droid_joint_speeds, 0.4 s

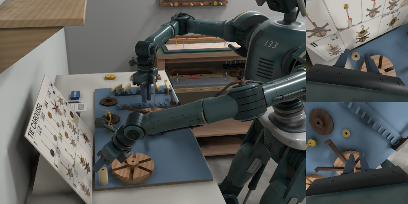R joints 88 52 -95 101 -91 84 98, 462 -247 106, -2 2 -100, -76 -65 0, 17. L joints 92 24 -118 57 -57 34 -26, 686 132 87, 43 -41 -80, -70 -72 -1, 48. Torso joints 442. Base. Camera 759 1068 756, -22 -87 -44, -97 24 1

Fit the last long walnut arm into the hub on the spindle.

[-0.05, 0.53, -0.01, 0.51, -0.12, -0.05, 0.72, 0.85, 0.00, 0.00, 0.00, 0.00, 0.00, 0.00, 0.00, 0.56, 0.000, 0.000, 0.000, 0.000]
